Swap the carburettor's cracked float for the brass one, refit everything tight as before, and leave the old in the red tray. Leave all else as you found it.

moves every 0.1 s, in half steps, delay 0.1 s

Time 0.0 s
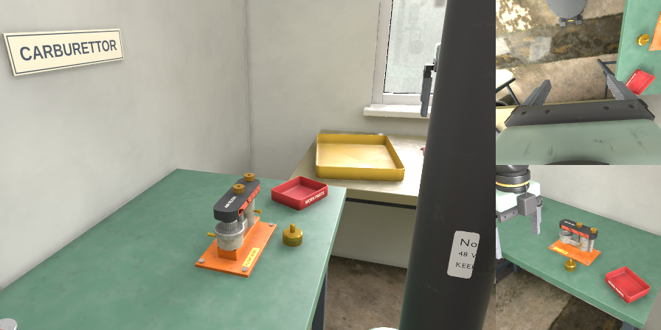C521 R594541414500600500406500535110e577463327

hold
R487500503500504500500
R468502504500512500500
R442504508500520500500
R419508513500526500500
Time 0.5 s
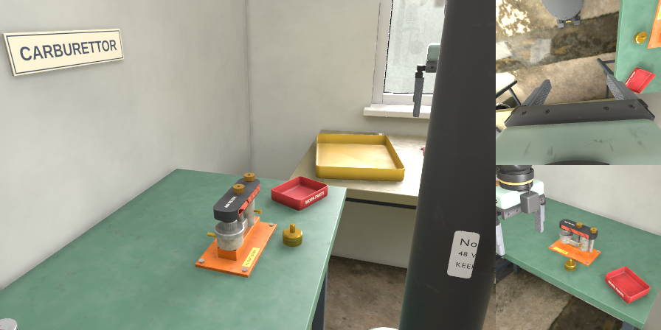C521 R589541414500600500409500541110e576463327

R405510515500532500500
R401512516500534500500
R399512516500532500500
R399512516500532500460
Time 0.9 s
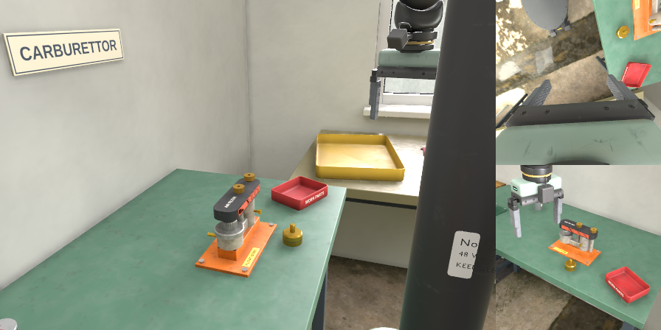C521 R568543418501600500421501562110e574464329

R401514516500532502460
R401514518501532502460
R401514516502534500468
R400514514500534500500
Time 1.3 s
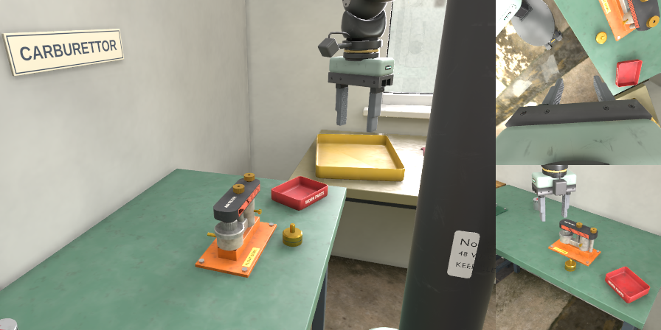C521 R545546422500600500439500579044e569465336

R399514516500532500500
R401514516500532500500
R402514515500532502500
R405516515501532502500
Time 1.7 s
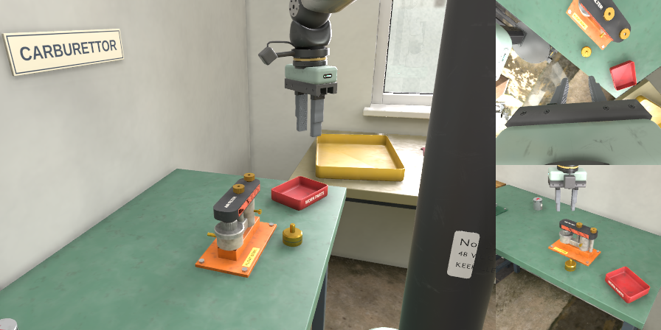C521 R523549425501600499461501592039e562469345

R420514513502528500500
R442510510500522500500
R469506507500514500500
R489504501
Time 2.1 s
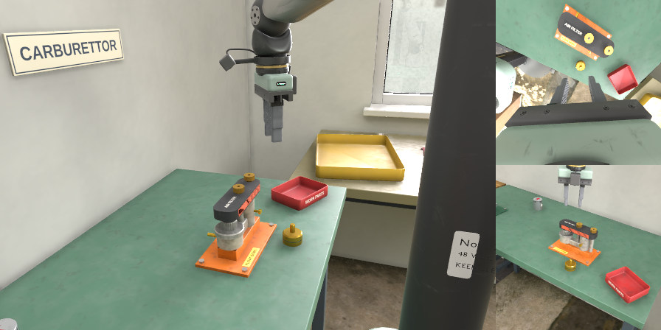C521 R507552428500600499479501598039e554474352

hold
hold
R498502501500502500500
R489512503500518500500
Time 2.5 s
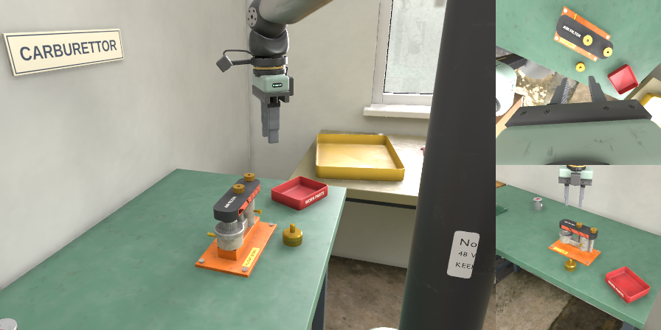C521 R506552428500600500481500598039e553474353

R476526506500538500500
R458544510500562500500
R449558516502580500500
R445566515502586500500
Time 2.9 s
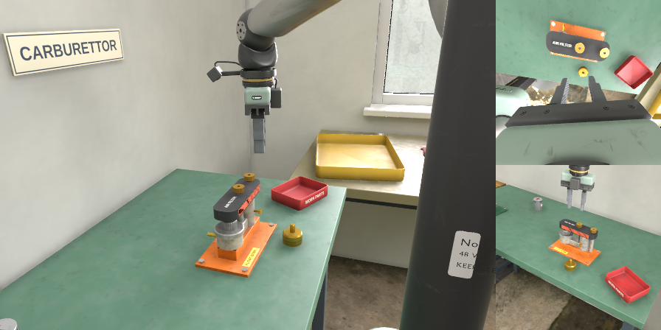C521 R500560430500600500517500599039e548477356

R449564514500584500500
R460550511500570502500
R474534506502550500500
R489516501502526500500
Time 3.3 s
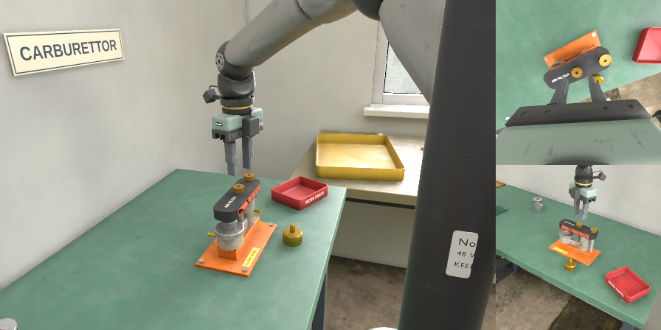C521 R490572432500600500568500573039e538485361

hold
hold
hold
R500518500
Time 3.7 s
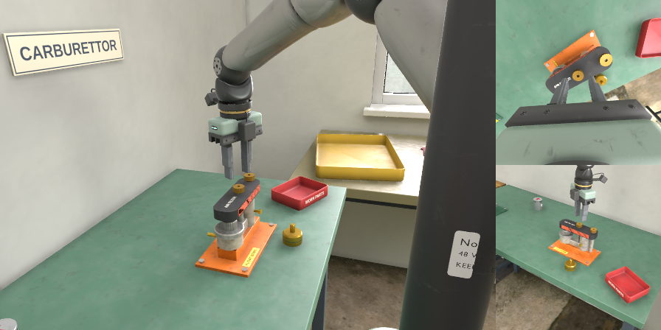C521 R489574432500600500573500568039e536486361

R500536500e485510502
R499538498e478510499
R499528498500500500500e484508500
R502522500
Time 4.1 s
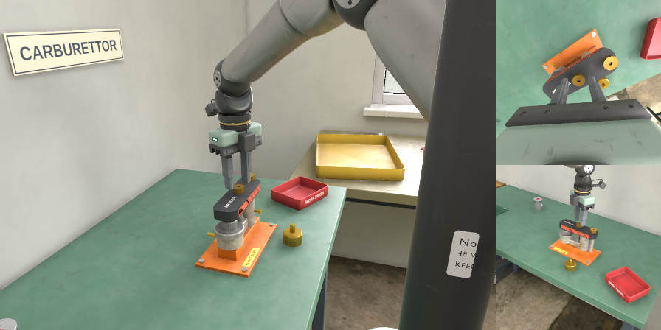C521 R489580432500600500573500568039e533487361

R502516500
hold
R500500500
R500500502500500500461
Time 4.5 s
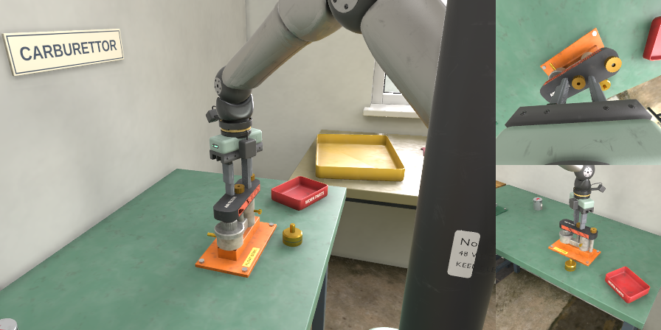C521 R489583432500600500573500568039e532488361

hold
hold
hold
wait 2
R500500500500454500500
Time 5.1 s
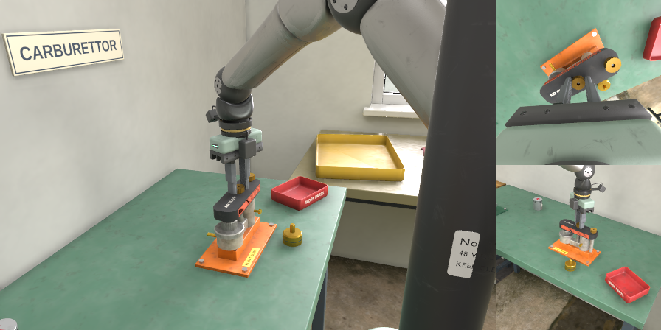C521 R489583432500600500573500568025e532488361

R500500500500408500500
R500500500500392500500
R500500500500392500500
R500500500500392500500
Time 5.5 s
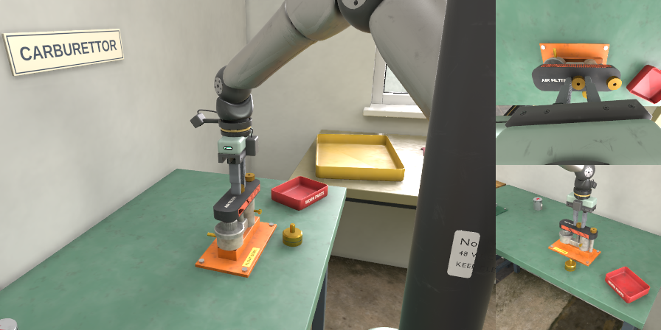C521 R489583432500600500515500599025e535488364

R500500500500392500500
R500500500500394500500
R500500500500392500500
R500500500500392500500
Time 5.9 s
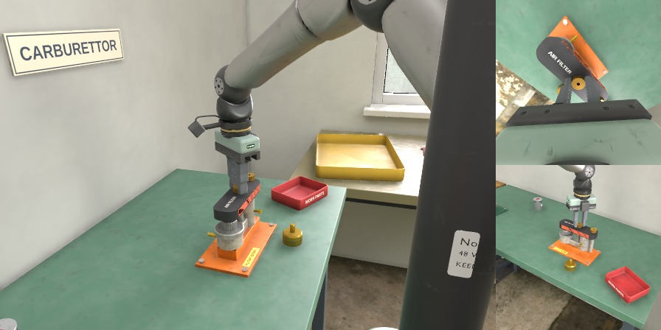C521 R489583432500600500438500578025e540488367

R500500500500392500500
R500500502500392500500
R500500502500392500500
R500500502500394500500
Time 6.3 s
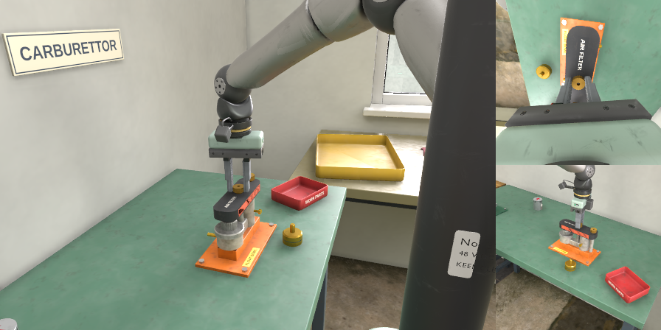C521 R489583432500600500400500506025e545489371

R500500502500394500500e528510521
R500500502500392500500
R500500502500392500500
R498500501500392500500
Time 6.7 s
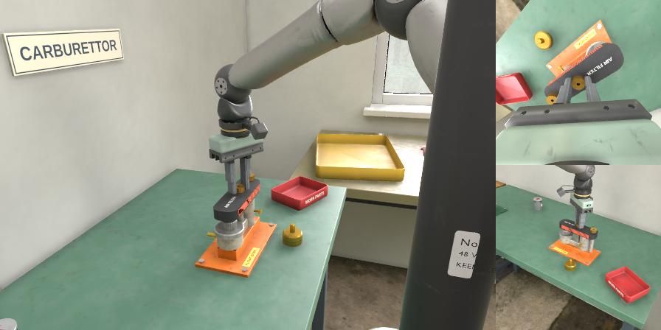C521 R489583432500600500428500430025e551491375

R498500501500392500500
R498500501500392500500
R498500500500392500500
R498500500500392500500
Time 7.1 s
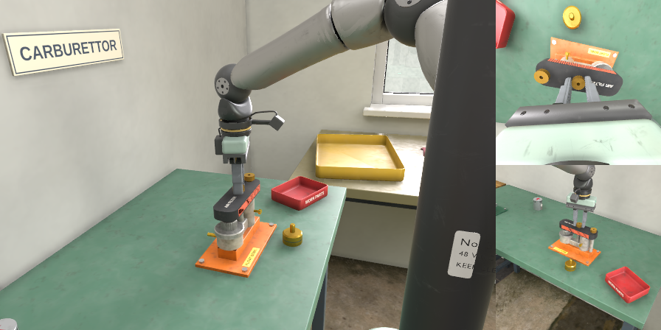C521 R489583432500600500503500400025e556493379

R498500500500392500500
R498500500500392500500e525522525
R498500500500392500500
R498500500500392500500
